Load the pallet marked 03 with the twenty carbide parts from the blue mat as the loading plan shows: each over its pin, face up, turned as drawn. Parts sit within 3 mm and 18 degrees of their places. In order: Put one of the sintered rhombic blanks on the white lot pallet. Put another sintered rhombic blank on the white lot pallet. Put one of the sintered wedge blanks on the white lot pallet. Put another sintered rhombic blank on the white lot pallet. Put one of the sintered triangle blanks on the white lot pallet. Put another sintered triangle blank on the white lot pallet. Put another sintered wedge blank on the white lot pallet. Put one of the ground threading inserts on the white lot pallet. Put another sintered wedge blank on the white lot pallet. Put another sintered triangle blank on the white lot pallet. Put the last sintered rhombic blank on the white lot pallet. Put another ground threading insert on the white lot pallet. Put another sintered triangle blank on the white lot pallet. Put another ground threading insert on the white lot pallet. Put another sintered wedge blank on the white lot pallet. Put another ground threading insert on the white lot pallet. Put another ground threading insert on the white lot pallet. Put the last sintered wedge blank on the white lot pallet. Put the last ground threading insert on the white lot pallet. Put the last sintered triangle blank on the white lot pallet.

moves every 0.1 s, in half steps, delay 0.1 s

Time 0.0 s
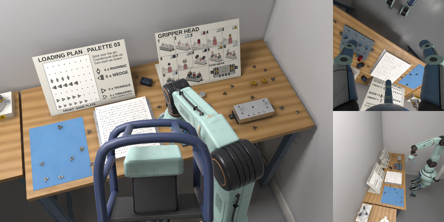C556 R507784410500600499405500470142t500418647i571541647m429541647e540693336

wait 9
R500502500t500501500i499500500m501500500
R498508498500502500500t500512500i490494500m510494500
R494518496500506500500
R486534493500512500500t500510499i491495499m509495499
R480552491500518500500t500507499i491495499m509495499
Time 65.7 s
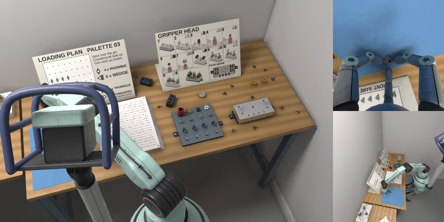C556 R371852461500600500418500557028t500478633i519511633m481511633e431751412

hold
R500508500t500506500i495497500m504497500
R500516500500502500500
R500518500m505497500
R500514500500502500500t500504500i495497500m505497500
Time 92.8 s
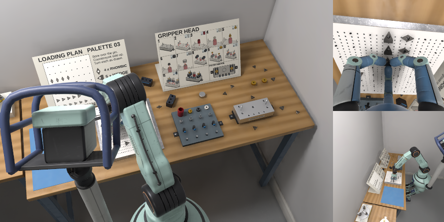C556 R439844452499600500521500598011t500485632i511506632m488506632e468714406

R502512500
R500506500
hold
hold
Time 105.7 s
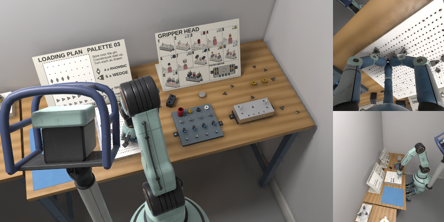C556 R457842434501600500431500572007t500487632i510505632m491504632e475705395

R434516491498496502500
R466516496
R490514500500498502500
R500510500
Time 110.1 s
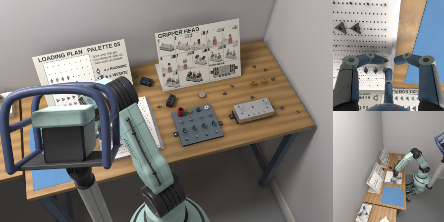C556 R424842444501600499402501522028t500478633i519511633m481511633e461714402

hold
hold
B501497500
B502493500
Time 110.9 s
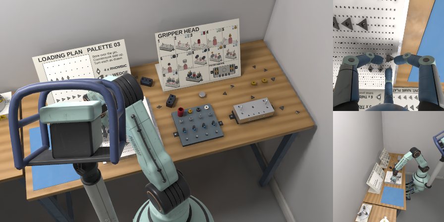C556 R429842447500600499402500521028t500478633i519511633m481511633e465714404

B508475500
B509472500
B510469500
B510467500
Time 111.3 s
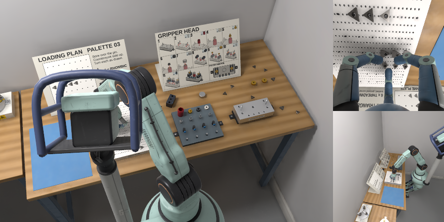C556 R440842456500600499402500521028t500478633i519511633m481511633e478713413

B511465500
B511464500
B512463500
B512462500
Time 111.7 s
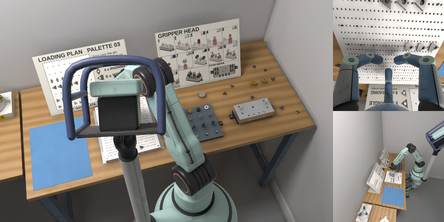C556 R454842465500600499402500521028t500478633i519511633m481511633e491714423

B512462500
B511463500
B511464500
B511466500
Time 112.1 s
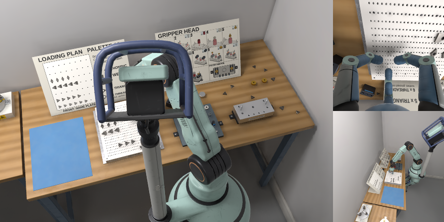C556 R467842474500600499402500521028t500478633i519511633m481511633e502714431

B510467500
B510469500
B509472500
B508475500
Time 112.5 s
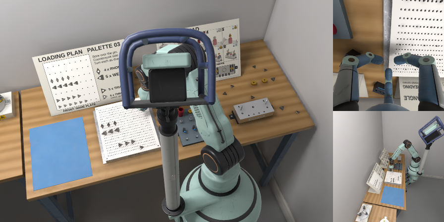C556 R479842483500600499402500521028t500478633i519511633m481511633e515714439

B507478500
B506482500
B504486500
B503489500
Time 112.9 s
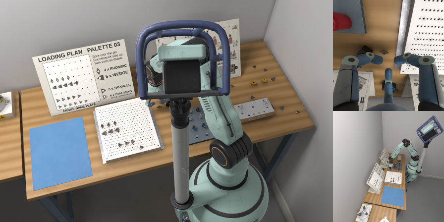C556 R487842488500600499402500521028t500478633i519511633m481511633e523714445

B502493500
hold
hold
hold
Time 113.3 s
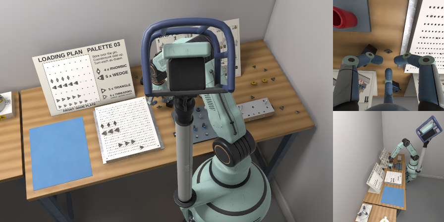C556 R489842490500600499402500521028t500478633i519511633m481511633e526714447

R502510500500504500500t500499500i501500500m499500500
R508522500500508500500
R510536500500512500500
R510542502500514500500
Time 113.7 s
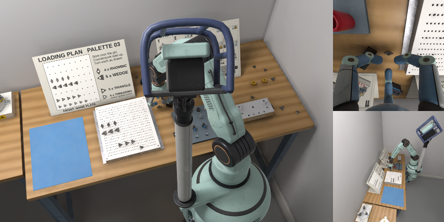C556 R489845490500600499403500525029t500477633i519511633m480511633e525715448

R508536502
R504524500500504500500
R502514500
R500508500
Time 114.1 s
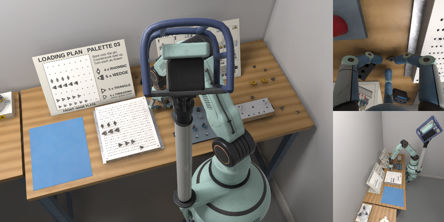C556 R491852490500600499405500531029t500477633i519511633m480511633e523719452

hold
hold
hold
R504492500
R506484498
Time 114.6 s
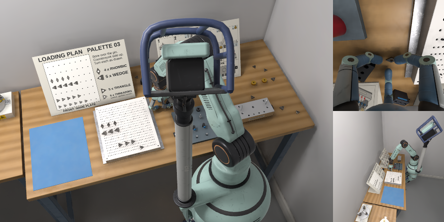C556 R491853490500600499405500531029t500477633i519511633m480511633e523719452

R510476496
R512476497
R510498496
R504522498
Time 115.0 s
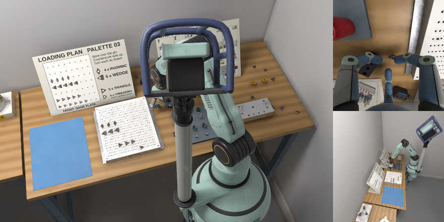C556 R493848489500600499405500531029t500477633i519511633m480511633e525716450

R500524500
R498516502
R500508500
R500504500
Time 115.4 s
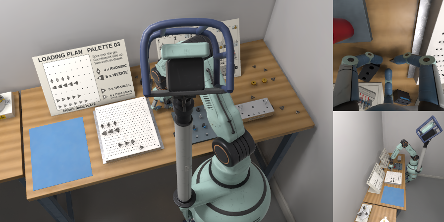C556 R493852489500600499405500531029t500477633i519511633m480511633e524718452

R500502500
hold
hold
R488500497499500520500
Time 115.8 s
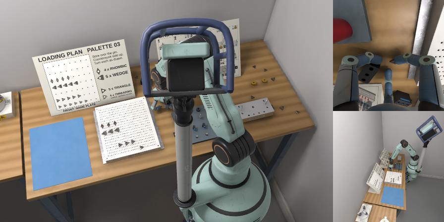C556 R493853489500600499405500531029t500477633i519511633m480511633e524718452

R476500499498500536500
R478500503501500526500
R480500501
R486502499
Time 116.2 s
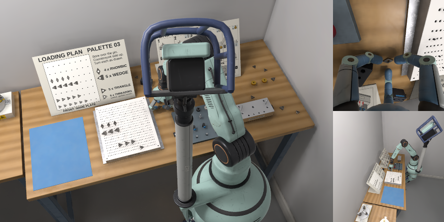C556 R488853489483598499406484531029t500477633i519511633m480511633e526718453

hold
hold
hold
hold
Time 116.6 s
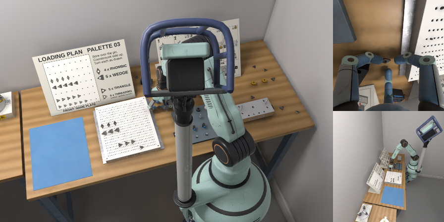C556 R487853489483598499406484531029t500477633i519511633m480511633e526718453

R500504500t500506500i495498500m505497500
R500508500
R500510500i495497500
R500508500t500504500i496497500m504498500
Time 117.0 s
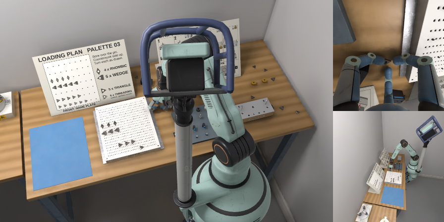C556 R487854489482598499406484531019t500483632i515509633m484509633e525719454

R500506500t500500499i498498498m503498498
Rt500502499i495497496m506497496
Rt500503498i493496495m508496495
Ri494497497
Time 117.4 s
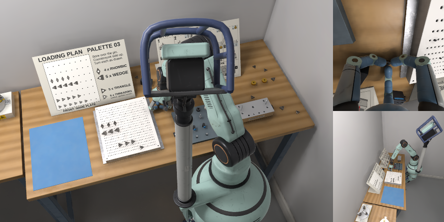C556 R487855489483598499406484531011t500486630i511506630m489506630e525719454

Rt500503499
Rt500498503i505503504m495503504
Rt500497503i505503504
R504500500500500496500
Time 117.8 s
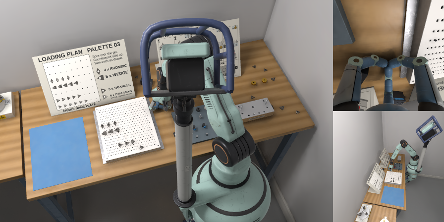C556 R487855489482598499406484531006t500488630i510505630m491505630e525719454

R510502500500500492500t500497503
R516504499499500486500t500497503
R522504499499500480500t500497503m498500501
R522504501501500480500t500499500
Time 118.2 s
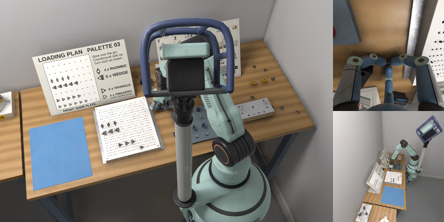C556 R491855489492600499405493531013t500485634i513507632m489508631e524719454

R518504501501500484500t500501499
R512504501t500501499m497500502
Rm496500503
hold
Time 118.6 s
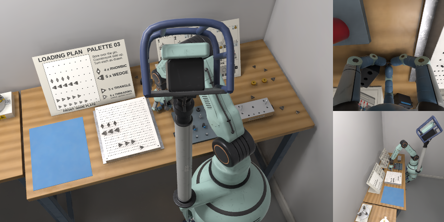C556 R494855489499600499405499530012t500485633i513507632m489507631e523720454

Rm495500504
R500500500
Rm495501505
Rm496502504
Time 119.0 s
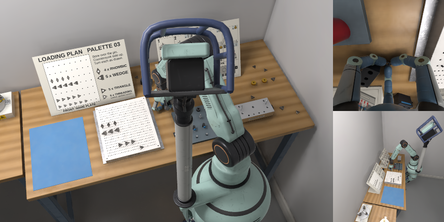C556 R494855489499600499405500530012t500485633i513507632m488506632e523719454

Rm496502504
hold
Rt500492500i507504500m487508503
Rm486509503
Rt500493500i506504500m486509503
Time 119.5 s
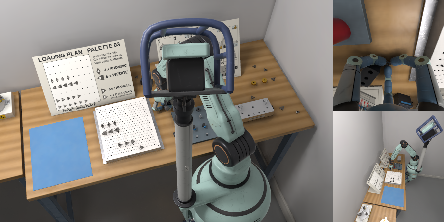C556 R494855489499600499405500530015t500484633i514508632m486507632e523719453

Rm498502499
Rt500498500m502499499
Rm504498498
Rt500500499m504498499
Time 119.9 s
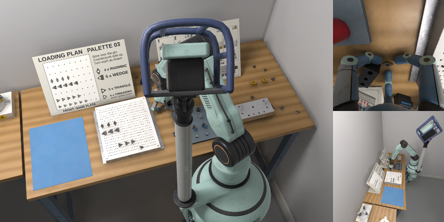C556 R494855489499600499405500530033t500477633i520511632m476513634e523720454

R500498500t500501500
R500492500
R500486500
R500482500500508500500
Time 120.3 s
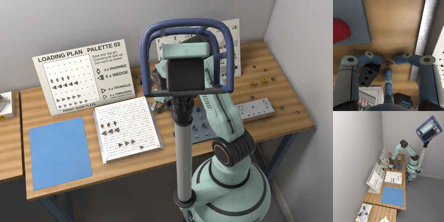C556 R494854489499600499405500531030t500477633i520512632m480511633e524719453

R500480500500522500500
R500482500500540500500
R498488500500560500500
R498498500498560500500
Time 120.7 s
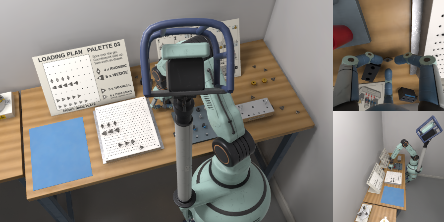C556 R494851489499600500411500546030t500477633i520512632m480511633e525717451

R498506500498544500500
R500510500500526500500
R500512500
R500510500500502500500
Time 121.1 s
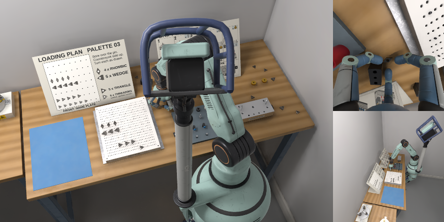C556 R493851489499600499432500574030t500477633i520512632m480511633e525717452

R500506500
R500504500
R500502500
hold
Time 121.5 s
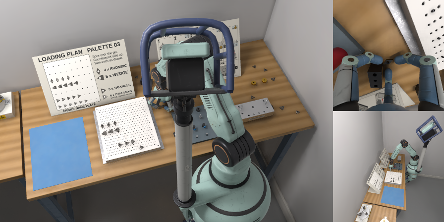C556 R493853489499600499433500574030t500477633i520512632m480511633e524718452

hold
R498508504500506500500t500504500i496497500m504498500
R496516506500510500500
R498516504500508500500t500504500i496497500m504498500
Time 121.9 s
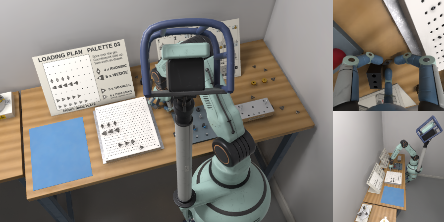C556 R493855490499600499436500577024t500480633i517510633m483510633e523719453

R500514500t500504500i496498500m504497500
R500508500i496498500m504497500
Rt500503500i496498500m504498500
Rt500504500i496498500m504498500
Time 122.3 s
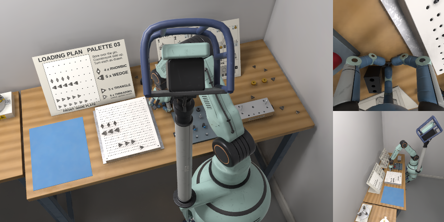C556 R493856490499600499437500578015t500484632i514508632m487507632e523720454

Rt500499500i499500500m501500500
Rt500500499i497499498m503499498
Rt500502498i496498497m504498497
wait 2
R500500500
R500498500m504497498
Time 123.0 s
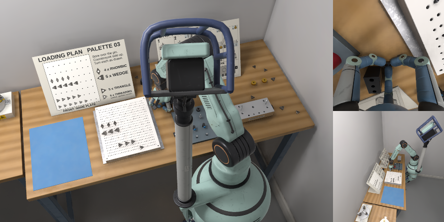C556 R493856490499600499437500578013t500485632i512507632m488507632e523720454

R500496498i497497498
R500496498
R500488500t500504498i496497497m504497497
R498476500500502500500i495497497m505496496
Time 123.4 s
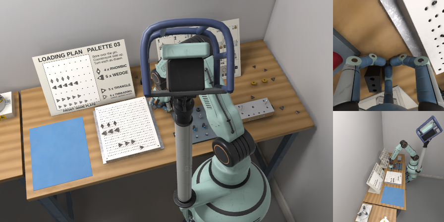C556 R493855490499600499437500578012t500484632i512506632m489507632e523720454

R484460493500514500500
R465450482500530500500
R432456465498558500500
R402468451498582500500
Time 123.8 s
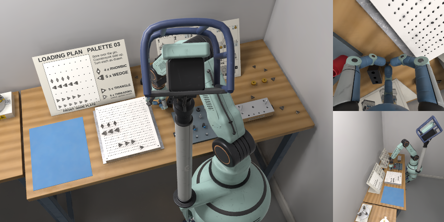C556 R487846487499600500452500588012t500484632i512506632m489506632e524716449

R388482445498594500500
R385492443498600500500
R385498443498600500500
R390502445500596502500
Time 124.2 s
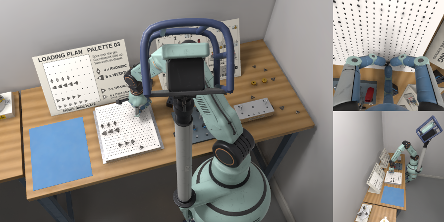C556 R460842473501600499530501595012t500484632i512506632m488506632e511718441

R410506452500580502500
R434508465498560502500
R463512482498534502500
R486514493500512502500
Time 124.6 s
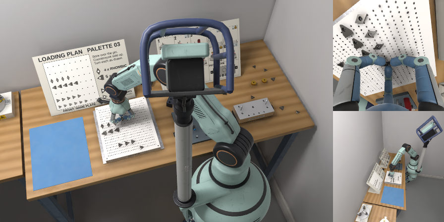C556 R445844465500600499569500572012t500484632i512506632m488506632e502723438

R498510500
R500506500
R500504500
hold
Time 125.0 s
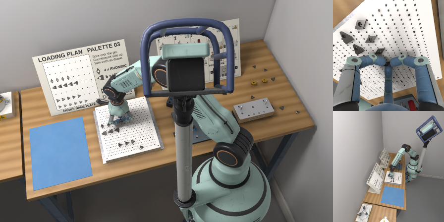C556 R445846465500600499570501572012t500484632i512506632m488506632e502724438

Rt500505497i496497498m504495497
hold
hold
R500506502
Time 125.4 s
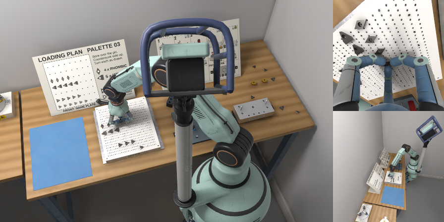C556 R445846465499600499570501572012t500484632i511506632m488506632e502724438

R500510502
R500510500
R500508500
R500506500
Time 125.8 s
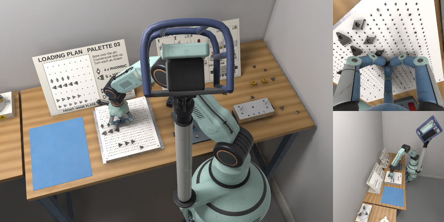C556 R445848465499600499570501572012t500484632i511506632m488506632e501725439

hold
R500502500
hold
hold
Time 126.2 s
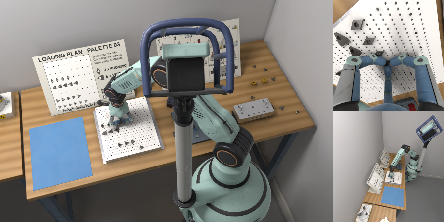C556 R445848465499600499570501572012t500484632i511506632m488506632e501725439

Rt500504497i497497498m503497497
R500500500t500501499i499499499m501499499
Rt500499500i501501500m499501500
Rt500497500i502502500m497501500
hold
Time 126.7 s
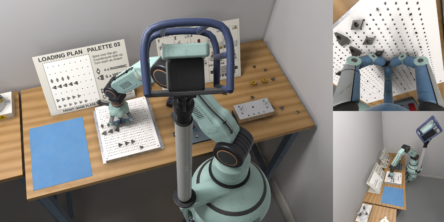C556 R445848465499600499570501572014t500483632i512507632m487506632e501725439

R500498500t500499500i503502500m497502500
hold
R500498500
R500496500
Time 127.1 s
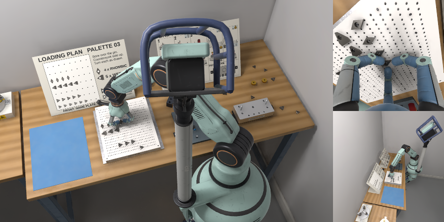C556 R445848465499600499570501572019t500482632i515509632m485508632e501725439

R500492500
R500490500
hold
R500498500
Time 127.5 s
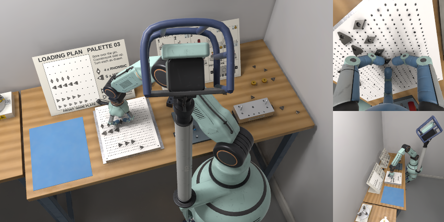C556 R445847465499600499570501572019t500482632i515509632m484508632e501724439

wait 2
R502494502500498500500t500496500i504502500m497503500
R506486506500492500500
R513482519500476500500
R520484533500456500500
